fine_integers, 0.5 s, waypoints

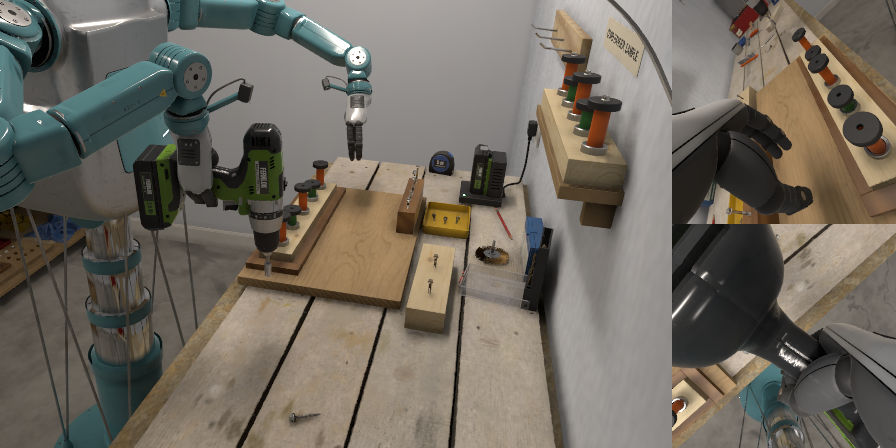R 346 -183 256, -8 73 -68, 7 -67 -74, 0, tips 14 58 109, 21 44 88, 5 37 78. L 472 367 157, 5 0 -100, -24 97 -1, 48, tips 15 -16 124, 21 -78 126, 4 -78 126. Base. Camera 748 -1034 648, -20 88 -44, 97 24 3
34609,-18251,25644,-23106,-1269,596,0,1443,5849,10875,2090,4434,8797,490,3708,7843,47200,36668,15717,-3713,30714,-30,4761,1506,-1558,12450,2076,-7826,12551,418,-7811,12556,0,0,0

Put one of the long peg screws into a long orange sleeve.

34557,-18365,26074,-23299,-1375,388,0,2026,8987,8048,1905,3260,7482,574,3488,6871,58108,39219,16904,-12037,27911,134,4753,1516,-1560,12451,2071,-7819,12554,421,-7818,12551,-2,15,0
